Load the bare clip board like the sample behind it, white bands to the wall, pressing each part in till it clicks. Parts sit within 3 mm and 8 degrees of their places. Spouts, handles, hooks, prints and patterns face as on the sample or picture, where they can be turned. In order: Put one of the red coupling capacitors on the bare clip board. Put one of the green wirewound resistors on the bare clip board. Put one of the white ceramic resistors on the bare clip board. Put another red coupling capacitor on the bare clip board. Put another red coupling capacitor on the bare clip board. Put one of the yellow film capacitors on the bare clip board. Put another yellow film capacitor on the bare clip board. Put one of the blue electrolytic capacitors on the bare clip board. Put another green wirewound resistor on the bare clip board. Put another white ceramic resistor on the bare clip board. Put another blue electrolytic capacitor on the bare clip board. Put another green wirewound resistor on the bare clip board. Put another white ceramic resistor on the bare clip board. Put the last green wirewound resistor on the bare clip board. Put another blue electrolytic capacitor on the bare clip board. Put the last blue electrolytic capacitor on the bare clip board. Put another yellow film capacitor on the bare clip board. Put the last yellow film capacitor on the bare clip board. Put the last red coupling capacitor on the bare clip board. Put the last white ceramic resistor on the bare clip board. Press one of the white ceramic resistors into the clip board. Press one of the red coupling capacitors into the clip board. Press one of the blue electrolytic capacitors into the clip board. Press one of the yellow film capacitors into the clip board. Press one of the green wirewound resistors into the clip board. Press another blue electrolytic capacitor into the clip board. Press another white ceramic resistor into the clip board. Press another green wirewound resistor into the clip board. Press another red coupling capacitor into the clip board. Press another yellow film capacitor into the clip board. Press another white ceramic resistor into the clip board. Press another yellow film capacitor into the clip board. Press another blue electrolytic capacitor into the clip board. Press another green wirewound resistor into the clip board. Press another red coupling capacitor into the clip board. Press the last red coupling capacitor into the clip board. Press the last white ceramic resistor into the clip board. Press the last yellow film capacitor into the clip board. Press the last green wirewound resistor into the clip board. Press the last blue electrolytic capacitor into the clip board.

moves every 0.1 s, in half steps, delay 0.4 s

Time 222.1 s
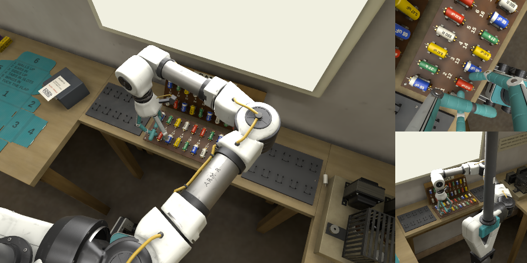C562 R462712363512599490458496409053t500553654i522511699m481510699e529635325

Rm495503498
Rm497502499
hold
hold
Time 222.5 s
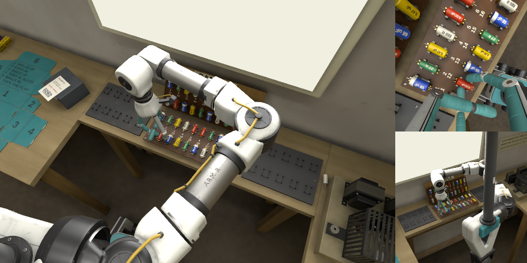C562 R462712363512599490458496409044t500553654i516508699m488506701e529635325

R497488499
R501478497
R516466493499494498500
R538462487498484496500
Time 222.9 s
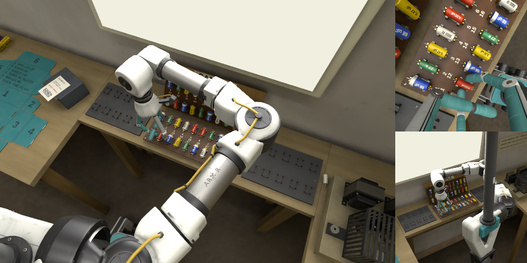C562 R462712363512599490458496409046t500553654i515508699m484509699e529635325

R573460476496470495500
R605464466493458494500
R633470458491450495500
R646474454490444493500e582484395
